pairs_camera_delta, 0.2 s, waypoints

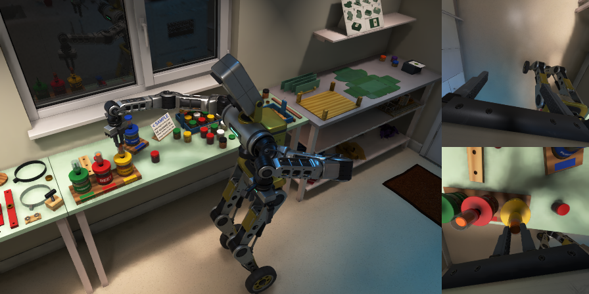R -517 -19 1767, -1 79 61, 60 -48 63, 21. L 143 230 1282, -1 79 62, -43 -56 70, 110. Base. Camera 1307, 1 -79 -62

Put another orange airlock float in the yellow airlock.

R: position x=+0 y=+1 z=+0 rotation rx=-0.1 ry=-0.1 rz=+0.1 grip=+21 | base forward=+0 left=+0 turn_left=+0.0
